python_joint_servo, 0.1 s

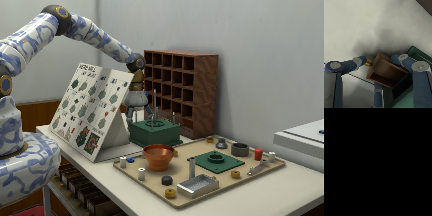R joints -43 58 -41 79 39 59 81, 584 173 848, -1 -2 -100, 6 -100 2, 59, tips 0 -35 145, 33 19 146, -33 19 146. Torso joints 528. Base. Camera -46 -868 1219, 57 79 -23, 81 -58 1
arm.servo_j([-0.750, 1.005, -0.717, 1.382, 0.686, 1.024, 1.413])
arm.gripper.move(0.059)
arm.move_thumb(0.000, -0.035, 0.145)
arm.move_index(0.033, 0.019, 0.146)
arm.move_middle(-0.033, 0.019, 0.146)
torso.move(0.528)
base.move(0.000, 0.000, 0.000)

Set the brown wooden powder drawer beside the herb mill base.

arm.servo_j([-0.749, 1.004, -0.717, 1.385, 0.686, 1.022, 1.410])
arm.gripper.move(0.044)
arm.move_thumb(0.000, -0.029, 0.144)
arm.move_index(0.018, 0.015, 0.142)
arm.move_middle(-0.017, 0.015, 0.142)
